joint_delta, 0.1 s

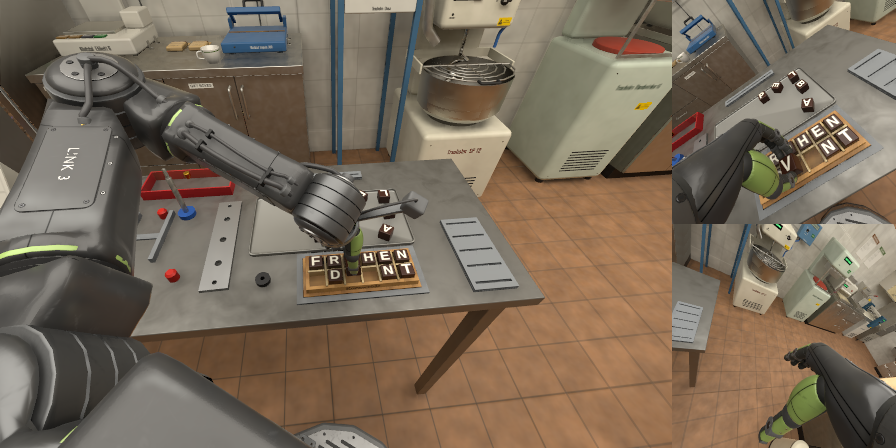R joints 143 78 -97 102 95 -98 24, 392 -413 348, 0 0 -100, 100 0 0, 96, tips 15 -12 123, 21 106 124, 4 106 125, -13 107 122, -28 104 102. L joints 108 44 -110 137 65 -85 128, 381 143 71, -5 -19 -98, -86 -49 14, 24, tips 14 -27 125, 24 -65 126, 6 -66 125, -10 -42 58, -22 -42 53. Torso joints 400. Base. Head 27 47. Camera 94 34 490, 61 31 -73, 45 -89 0

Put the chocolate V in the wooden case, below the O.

R500500500501500500501500 L491491498496498494519485t501491498i500505499m500504499r500500500l501501501 B500500500
